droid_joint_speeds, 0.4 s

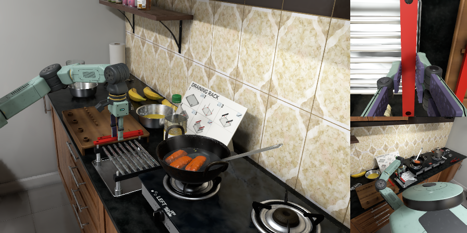R joints -23 112 80 85 69 101 112, 720 -204 116, 0 0 -100, -5 100 0, 19. Torso joints 572. Base. Camera 364 -1334 699, 43 81 -39, 89 -46 4

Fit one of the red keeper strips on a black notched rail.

[-0.01, -0.02, 0.00, 0.00, 0.00, -0.01, 0.03, 0.92, 0.000, 0.000, 0.000, 0.000]
